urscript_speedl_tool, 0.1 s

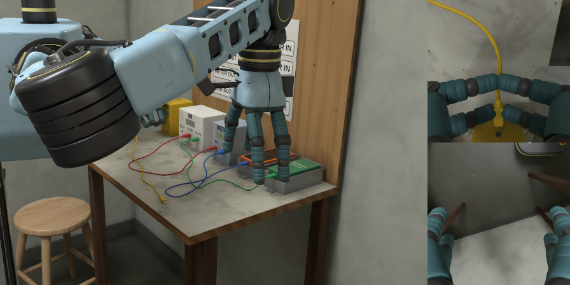R 66 236 643, 0 100 0, -29 0 96, 112, tips 19 -66 131, 19 66 131, -19 66 131, -19 -66 131. L -219 487 1597, -2 100 -1, -59 0 81, 0, tips 19 5 107, 19 -6 107, -19 -10 106, -19 10 106. Base. Camera 520, 1 32 95, 100 -2 0

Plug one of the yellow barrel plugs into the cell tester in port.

speedl(in_tool([0.000, 0.000, 0.000, 0.00, 0.00, 0.00]), a=5) # right
rq_move(0) # right
set_thumb([0.000, 0.000, 0.000]) # right
set_index([0.000, 0.000, 0.000]) # right
set_middle([0.000, 0.000, 0.000]) # right
set_ring([0.000, 0.000, 0.000]) # right
speedl(in_tool([-0.033, 0.001, 0.016, 0.00, 0.00, 0.00]), a=5) # left
rq_move(255) # left
set_thumb([0.000, 0.000, 0.000]) # left
set_index([0.000, 0.000, 0.000]) # left
set_middle([0.000, 0.000, 0.000]) # left
set_ring([0.000, 0.000, 0.000]) # left
set_base([0.000, 0.000, 0.00])
